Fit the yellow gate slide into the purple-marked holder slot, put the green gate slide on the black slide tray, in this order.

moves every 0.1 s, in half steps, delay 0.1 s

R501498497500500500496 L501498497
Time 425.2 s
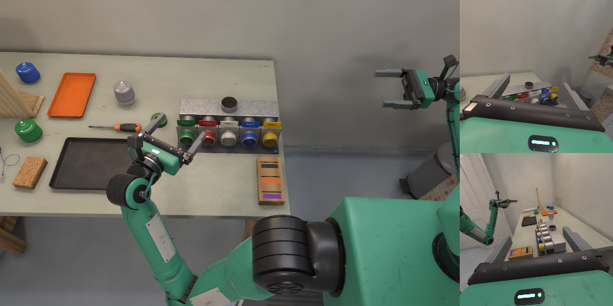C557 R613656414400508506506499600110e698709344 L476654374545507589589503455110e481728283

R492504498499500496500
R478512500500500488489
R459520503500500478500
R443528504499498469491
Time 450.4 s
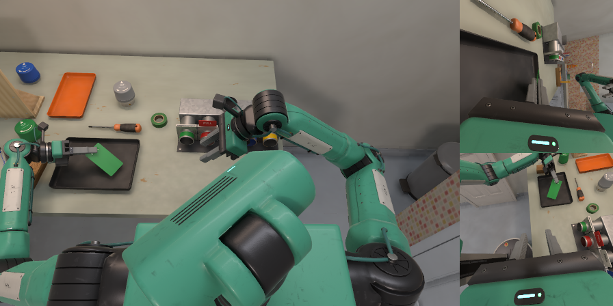C557 R488666361432573497495500600039e600681364 L395721396587537532546415473001e372706289

L502508499
L502508499
L502508499
L503510498
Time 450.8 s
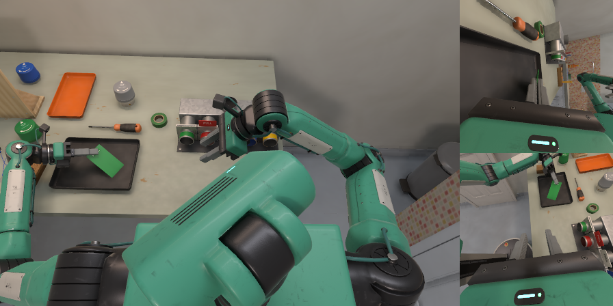C557 R488666361432573497495500600039e600681364 L395723396587537532546416473001e372706289

L503508498
L501494497
hold
hold
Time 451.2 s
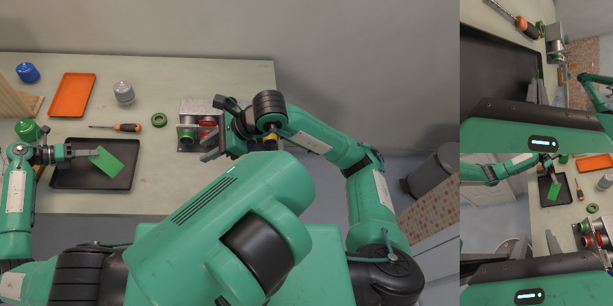C557 R488666361432573497495500600039e600681364 L394725396587537532546415473001e373707289

L503498498
hold
hold
L502496499500500500518
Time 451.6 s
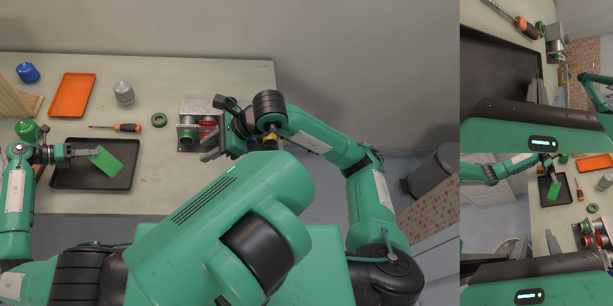C557 R488666361432573497495500600039e600681364 L394724396587537532546415473001e372706289

hold
hold
L502498496
L502498496500500500522
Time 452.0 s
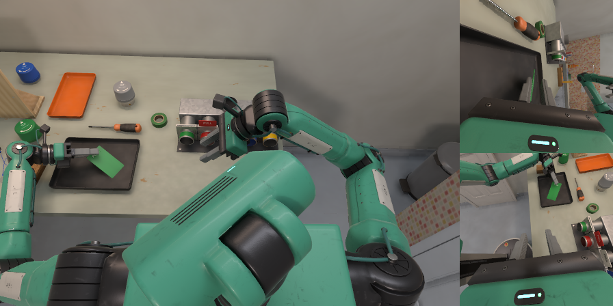C557 R488666361432573497495500600039e600681364 L394724396587537532546415473019e372706289

hold
hold
hold
L502496499500500500522
hold
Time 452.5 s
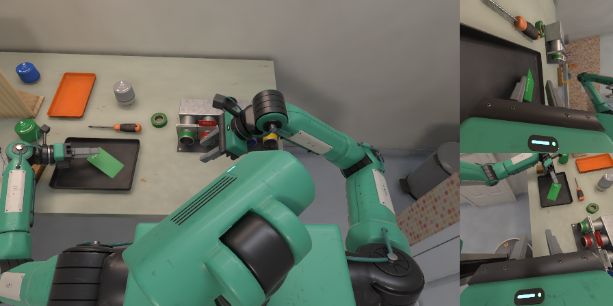C557 R488666361432573497495500600039e600681364 L395724396587537532546415473041e372706289

hold
hold
L502498499501500502520
L500498500
